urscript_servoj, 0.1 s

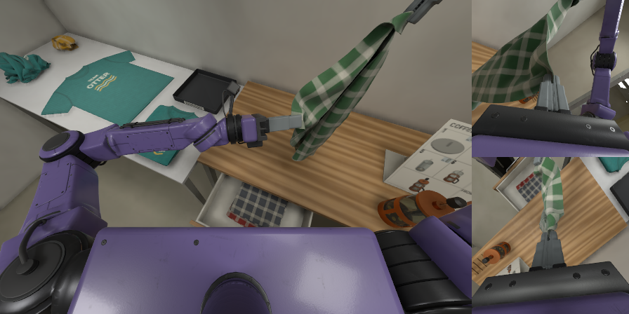R joints 153 42 51 66 78 156 -166, 459 -306 1400, -10 28 -96, 83 55 7, 2. L joints 74 38 101 130 25 8 94, 355 -134 1242, 9 -99 9, -73 -1 68, 2. Torso joints 823. Base. Head 0 62. Camera 114 0 1521, 47 0 -88, 0 -100 0
servoj([2.6715, 0.7306, 0.8917, 1.1453, 1.3692, 2.7160, -2.9030]) # right
rq_move(249) # right
servoj([1.2910, 0.6706, 1.7653, 2.2752, 0.4449, 0.1315, 1.6443]) # left
rq_move(250) # left
set_torso([0.823])
set_base([0.000, 0.000, 0.0000])
set_head([0.0012, 1.0828])

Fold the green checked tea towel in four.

servoj([2.6558, 0.7158, 0.8957, 1.1415, 1.3504, 2.6613, -2.9376]) # right
rq_move(253) # right
servoj([1.5474, 0.6891, 1.6895, 2.3280, 0.5566, 0.3001, 1.6615]) # left
rq_move(244) # left
